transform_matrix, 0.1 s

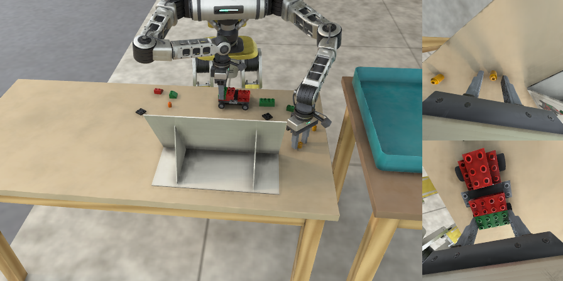R 272 -32 54, 1 1 -100, 99 -17 0, 63. L 565 236 19, 0 0 -100, 58 -81 0, 39. Base. Camera 1615 -70 948, -76 -1 -65, 1 100 -3
right matrix: 0.172 0.985 0.006 0.272 0.985 -0.172 0.008 -0.032 0.009 0.005 -1.000 0.054; gripper: 0.063
left matrix: 0.815 0.580 -0.003 0.565 0.580 -0.815 0.001 0.236 -0.002 -0.003 -1.000 0.019; gripper: 0.039
base: 0.000 0.000 0.000

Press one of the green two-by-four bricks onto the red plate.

right matrix: 0.174 0.985 0.000 0.271 0.985 -0.174 0.001 -0.034 0.001 -0.001 -1.000 0.041; gripper: 0.053
left matrix: 0.815 0.580 -0.005 0.565 0.580 -0.815 0.002 0.236 -0.003 -0.004 -1.000 0.019
